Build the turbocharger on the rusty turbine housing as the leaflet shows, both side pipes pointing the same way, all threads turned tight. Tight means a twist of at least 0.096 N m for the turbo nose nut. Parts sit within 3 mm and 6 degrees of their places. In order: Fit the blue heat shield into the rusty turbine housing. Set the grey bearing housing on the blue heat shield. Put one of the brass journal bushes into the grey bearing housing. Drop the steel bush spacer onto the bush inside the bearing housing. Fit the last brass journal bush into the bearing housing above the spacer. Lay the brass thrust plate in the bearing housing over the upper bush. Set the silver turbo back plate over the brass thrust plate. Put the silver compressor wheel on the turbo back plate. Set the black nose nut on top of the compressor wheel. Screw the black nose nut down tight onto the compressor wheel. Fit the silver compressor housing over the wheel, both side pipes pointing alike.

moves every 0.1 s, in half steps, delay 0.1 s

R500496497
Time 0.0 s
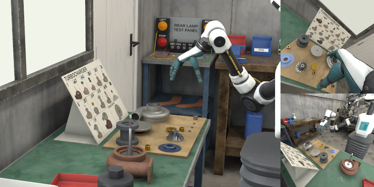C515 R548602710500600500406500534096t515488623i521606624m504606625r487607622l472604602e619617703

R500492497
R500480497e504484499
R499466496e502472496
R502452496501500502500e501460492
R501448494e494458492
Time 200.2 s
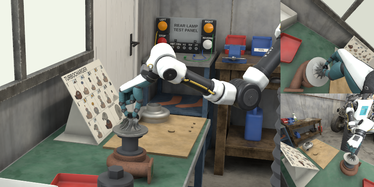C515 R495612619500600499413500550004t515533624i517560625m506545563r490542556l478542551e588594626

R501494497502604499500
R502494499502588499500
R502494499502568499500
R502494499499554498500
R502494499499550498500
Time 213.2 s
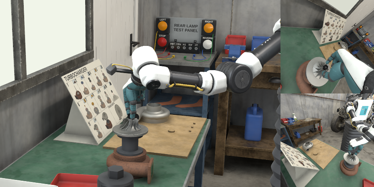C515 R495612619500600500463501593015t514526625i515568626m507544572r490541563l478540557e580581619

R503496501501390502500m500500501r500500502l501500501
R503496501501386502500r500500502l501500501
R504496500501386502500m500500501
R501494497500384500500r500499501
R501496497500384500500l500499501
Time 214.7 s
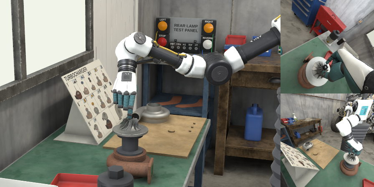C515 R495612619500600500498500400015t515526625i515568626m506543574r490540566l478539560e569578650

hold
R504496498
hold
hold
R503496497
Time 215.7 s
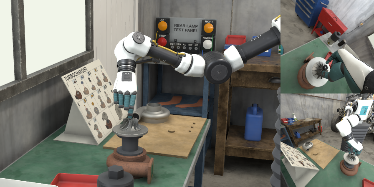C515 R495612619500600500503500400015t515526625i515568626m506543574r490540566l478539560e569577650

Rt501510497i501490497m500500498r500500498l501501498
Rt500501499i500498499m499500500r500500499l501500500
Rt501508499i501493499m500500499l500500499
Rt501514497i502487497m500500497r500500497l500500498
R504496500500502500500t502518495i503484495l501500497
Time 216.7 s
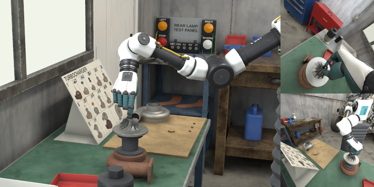C515 R495612619500600500481500402004t515532624i516559625m506544568r490540561l479540555e571581651

R504498498500602500500
R504498498500604500500t504517494m500500497r500501498l500501498
R504496498500606500500
R504496498500606500500
R503496497501608502500m500501498r500501499l500501499
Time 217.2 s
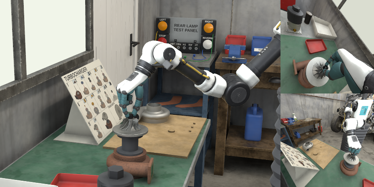C515 R495612619500600499411500454003t514533624i516559625m506544564r490541557l478541552e585597648

R503496497503606501500
R504496498502606499500
R504496498502606499500r499501499
R503496497502604499500
R503496497502606499500
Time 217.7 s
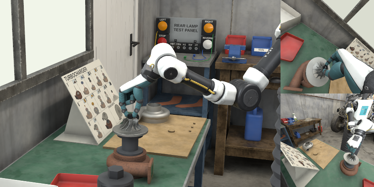C515 R495612619500600499406500534004t514533624i516559625m507545563r490542556l478542551e589596629

R503496497502606499500
R503496497502604499500
R503496497502592499500
R503496497502572499500
R503496497499556498500t505516495
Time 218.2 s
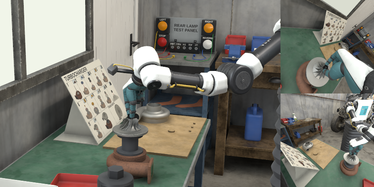C515 R495612619499600500468500595004t514533624i516560625m507545563r489542556l478542551e579580618

R503496497499550498500
R503496497499546498500t504512496i502488496
R503496497500530500500t501504499i501496499
Rt500499500i500501500
Rt500497500i500503500
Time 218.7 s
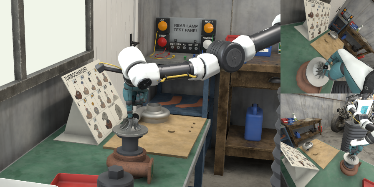C515 R495612619499600501510500600005t513533624i516561625m506545563r489542556l478542551e570561616

R504496498499494498500t500495500i499504500
R504496498499476498500t501493500i500505499m500499505r500500503l501498502
R506496499500458500500i499505500m500499504r500499504l500499503
R506498499500450500500t501497500i500503500m500499508r501498507l501498506
R506496499500450500500m500500505r500499504
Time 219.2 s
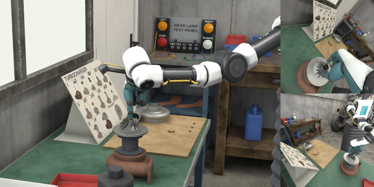C515 R495612619500600500490500600015t514526624i515568625m507544566r490542559l478540553e574569616

R504496498500438500500r500501503l500500502
R504496498500418500500m500500502r500500502l500500502
R503496501501400502500m500500502r500500502
R503496501501390502500m500500502
R503496501501386502500m500500502r500500502l501500501
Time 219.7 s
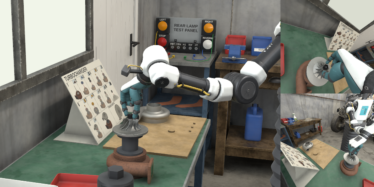C515 R495612619500600500429500570016t514525624i515568625m507543572r490541564l478539558e585588621

R502494499500386500500r500499501l501500501
R502494499500386500500r500499501
R501496497500384500500
R504496498500384500500
R504496498500384500500
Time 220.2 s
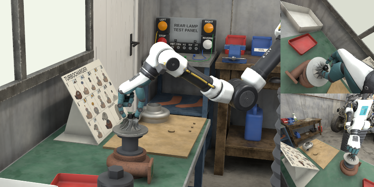C515 R495612619500600501403500477015t514525624i515568625m507543573r490540566l479539559e589598638

R504496498498384501500
R502496499497384499500
R503494501499388498500
R502494499499398498500
R504494498499406498500
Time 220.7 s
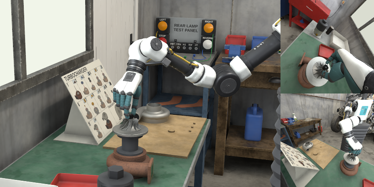C515 R495612619500600501466501406015t514525624i515568625m507543573r490540566l479539559e577589653

R504494498497436499500
R504494498498470501500
hold
hold
hold
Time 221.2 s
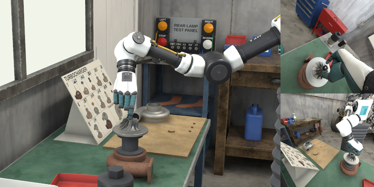C515 R495612619500600500504500400015t514525624i515568625m507543573r490540566l479539559e569577650

hold
hold
R503496501
hold
hold
hold
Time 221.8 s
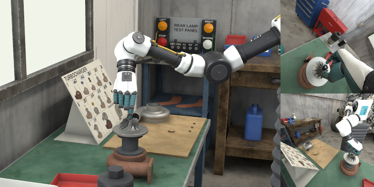C515 R495612619500600500503500400015t514525624i515568625m507543573r490540566l479539559e569577650

R504496498500494500500t500507500i500492500
R504496498500488500500t501511500i501489500
R504496498500490500500t501506500i501493500
Rt501504499i501495498r500500499
Rt501509497i501490496m500500497r500500497l500500498
Rt501515495i502485494
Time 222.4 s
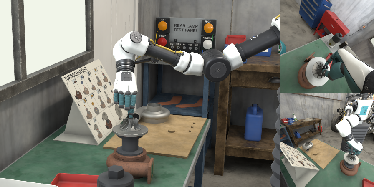C515 R495612619500600500509500400005t515532624i516561626m507543574r490540566l479539559e567575649

R504496498500502500500m500500497r500500497l501500497
R504496498500508500500t501515495i502485495m500500497r500500497
R504496498500536500500m500500497l501501498
R504496498500566500500m500500497r500500497l500500498
R504496500501586502500t502515495m500500497l500500498
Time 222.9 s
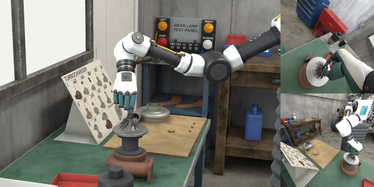C515 R495612619500600500499500400004t515533624i516560625m507544569r490540561l479540556e569578650

R504496498501602502500m500500497r500501497l500500498
R504496498500612500500
R504496498500616500500m500500497r500501498l500501498
R502496499500616500500
R502496499500618500500m500501498r500501498
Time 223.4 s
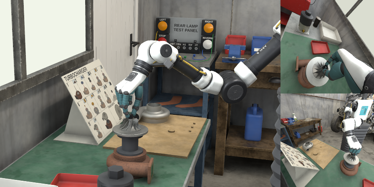C515 R495612619500600500422500438003t514534623i516560625m507544565r490541558l479540553e584596650

R504496498500618500500
R504496498502618499500t503515495r499501499l500501499
R502496499502618499500
R501496497502618499500
R503496497502616499500
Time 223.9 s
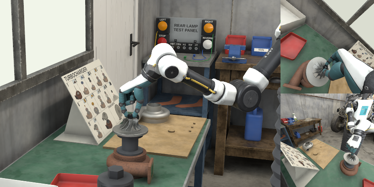C515 R495612619500600499407500536004t514533624i516560625m507545563r490542556l478542551e589596629

R504496498502610499500
R502494499502602499500
R502494499502582499500
R502494499500564500500
R502494499499552498500
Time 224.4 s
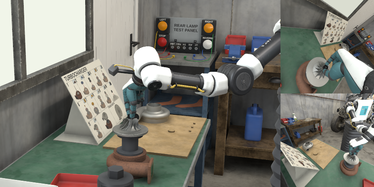C515 R495612619500600500470499596004t513533623i516560625m507545563r490542556l478542551e579579618

R502496499499550498500
R504494498500544500500t503510497i501491497r500501500
R504494498500528500500t501502499i500498499r500501500
R504496498t500498500i500501500r500499500
R504496500498500501500t500496500i500503500r500499500
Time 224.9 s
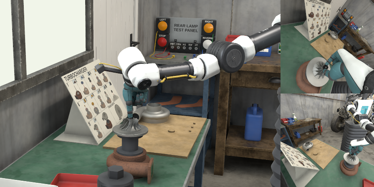C515 R495612619500600501509499600005t513533623i515561625m507545563r490543556l478542551e570560616

R504496500498490501500t500495500i500504500
R504496498500472500500
R504498498500456500500t501497500i500503500m500500502r500499502l500499502
R506498499500450500500i500502500m500499507r500499503l500499503
R504496500501448502500t502499501i500502500m499498508r500499507l501497504
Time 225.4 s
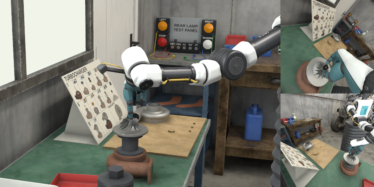C515 R495612619500600500493500600013t513528623i515566625m507545563r490541557l478541551e574570617

R504496498501432502500t501499501m499499507l501499505
R504498498500414500500m500499503r500500504
R504498500500400500500m500500502r500501503l500500503
R503496501500392500500m500500502r500500502
R503496501501388502500r500500502l500500502
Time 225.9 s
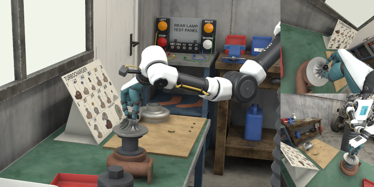C515 R495612619500600499434501575014t515526624i515568625m507542572r490540564l478539558e585589622

R502494499501388502500m500501502
R504496498501388502500l501500501
R502496499500386500500
R502496499500388500500
R502494499500388500500
